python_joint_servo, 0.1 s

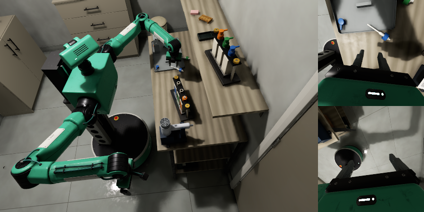R joints 18 116 -8 105 117 -95 10, 403 -565 331, 0 0 -100, 0 -100 0, 110. L joints 96 62 -96 111 -89 97 -45, 519 357 132, -8 13 -99, 99 -5 -9, 43. Torso joints 529. Base. Camera 650 -773 1250, -15 55 -82, 99 11 -10
right.servo_j([0.318, 2.026, -0.132, 1.827, 2.046, -1.655, 0.174])
right.gripper.move(0.110)
left.servo_j([1.684, 1.083, -1.683, 1.936, -1.553, 1.695, -0.782])
left.gripper.move(0.043)
torso.move(0.529)
base.move(0.000, 0.000, 0.000)

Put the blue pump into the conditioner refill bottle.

right.servo_j([0.316, 2.026, -0.131, 1.827, 2.045, -1.655, 0.173])
left.servo_j([1.636, 1.117, -1.724, 1.909, -1.599, 1.727, -0.514])
